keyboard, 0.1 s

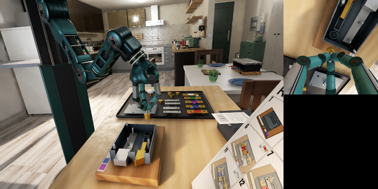R -1 226 527, 1 100 3, -96 0 28, 3, tips 0 -10 152, 7 4 152, -9 5 153. Base. Camera 1154, -2 33 95, 100 7 0

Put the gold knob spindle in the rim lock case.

> f6 s9 e1 x3
